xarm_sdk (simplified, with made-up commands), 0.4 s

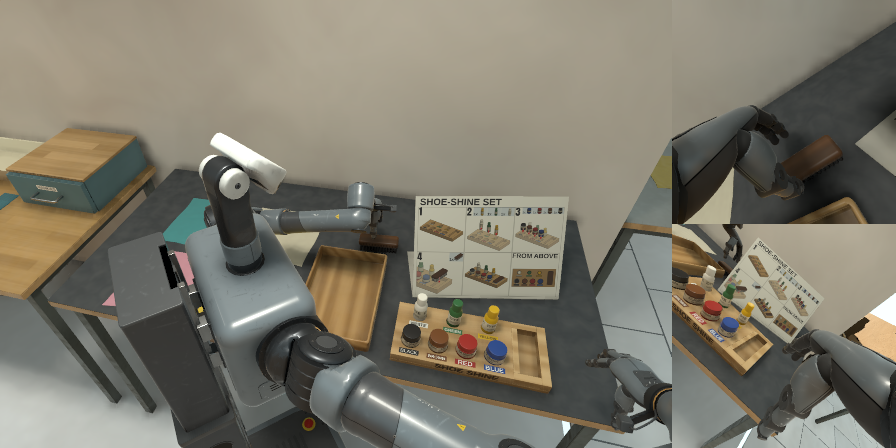R 614 -415 175, 9 15 -98, 51 84 17, 96, tips 17 -13 122, 29 106 123, 6 107 125, -18 107 121. L 520 307 99, 6 -6 -100, -62 -79 1, 65, tips 16 -6 124, 27 -87 125, 6 -88 125, -13 -40 66. Base. Camera -28 -545 994, 33 68 -66, 89 -46 -3
right.set_servo_cartesian([614.5, -414.9, 174.9, 170.0, 0.1, 148.5])
right.set_gripper_position(850)
right.move_thumb(16.9, -12.7, 121.9)
right.move_index(29.1, 106.0, 123.5)
right.move_middle(5.6, 107.0, 124.6)
right.move_ring(-18.0, 106.8, 121.1)
left.set_servo_cartesian([520.3, 307.3, 98.9, 179.4, -5.0, -37.9])
left.set_gripper_position(577)
left.move_thumb(16.4, -5.9, 123.8)
left.move_index(27.2, -87.3, 125.2)
left.move_middle(5.6, -87.7, 124.6)
left.move_ring(-13.1, -39.8, 66.2)
base.move(0.0, 0.0, 0.0)

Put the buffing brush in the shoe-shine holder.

right.set_servo_cartesian([614.0, -414.8, 175.4, 170.0, 0.1, 148.5])
right.move_thumb(16.8, -12.7, 121.9)
left.set_servo_cartesian([522.1, 307.5, 80.7, 179.5, -5.3, -37.7])
left.set_gripper_position(579)
left.move_thumb(16.4, -5.6, 123.8)
left.move_index(27.2, -87.5, 125.2)
left.move_middle(5.6, -87.0, 124.6)
left.move_ring(-13.2, -39.9, 65.9)
base.move(0.2, 0.0, 0.0)
